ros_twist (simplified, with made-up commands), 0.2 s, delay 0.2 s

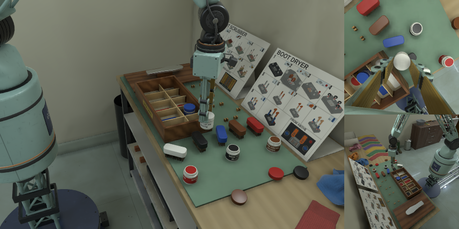R 675 -286 954, 0 -1 -100, -68 -73 1, 48. Base. Camera 229 -1028 1525, 32 76 -56, 92 -39 0

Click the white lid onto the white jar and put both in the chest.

twist: {linear: {x: 0.028, y: 0.180, z: 0.001}, angular: {x: -0.02, y: -0.03, z: -0.10}}
gripper: {position: 0.039}
cmd_vel: {linear: {x: 0.000, y: 0.000}, angular: {z: 0.00}}
